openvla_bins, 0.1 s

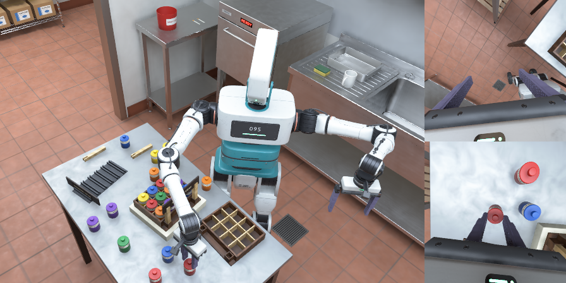R -88 467 1431, -4 72 69, -73 -50 48, 42. L 530 265 1426, -4 72 69, -99 -9 4, 128. Base. Camera 1406, 4 -72 -69

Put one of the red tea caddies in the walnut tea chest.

128 128 128 128 128 128 4 128 128 128 128 128 128 255 128 128 128
